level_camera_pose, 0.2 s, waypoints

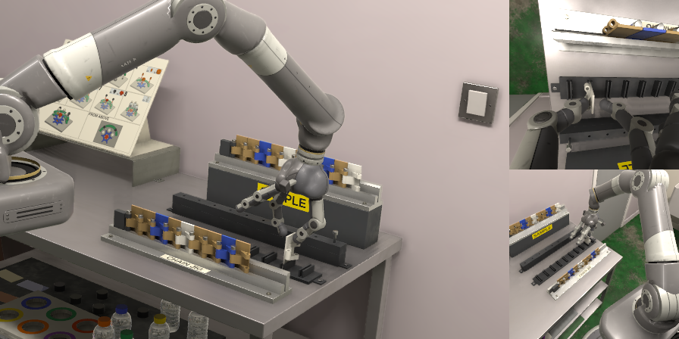R 134 677 1772, -13 99 10, -81 -16 56, 18, tips 0 -21 176, 30 124 157, 0 20 178, -30 124 157. Base. Camera 775, 2 29 96, 100 -8 0
R534669693487599510419484556018t500500500i500500500m500500500r500500500 B500500500

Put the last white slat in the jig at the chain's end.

R534670693487599510419484556004t500507500i500500501m500491500r500500501
